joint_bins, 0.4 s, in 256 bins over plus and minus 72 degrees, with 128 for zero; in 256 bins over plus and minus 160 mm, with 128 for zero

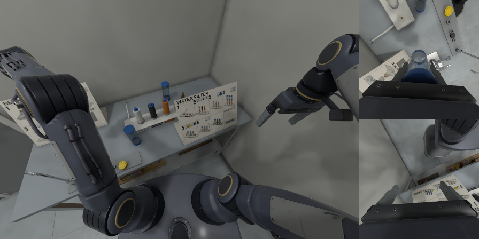R joints 34 -20 16 99 -14 93 -20, 260 -358 382, 0 0 -100, 0 100 0, 110. L joints -15 37 -76 64 23 88 27, 458 482 301, 0 0 -100, -97 24 0, 57. Torso joints 575. Base. Camera 45 -5 720, 59 -4 -80, -7 -100 0

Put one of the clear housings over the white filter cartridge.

128 128 127 128 128 128 127 255 127 128 128 128 128 128 129 120 128 136 106 128
